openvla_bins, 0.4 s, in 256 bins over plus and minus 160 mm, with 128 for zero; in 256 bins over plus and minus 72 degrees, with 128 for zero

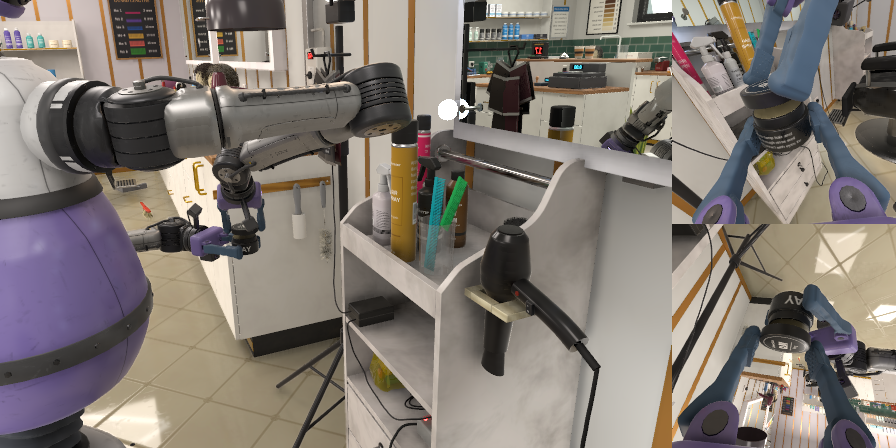R -202 0 1155, -5 56 83, -99 6 -11, 58. L -204 51 1176, 91 11 -41, -42 29 -86, 56. Camera 1246, -3 -95 -31

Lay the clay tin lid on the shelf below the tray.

181 134 110 129 156 137 123 128 128 128 128 128 128 117
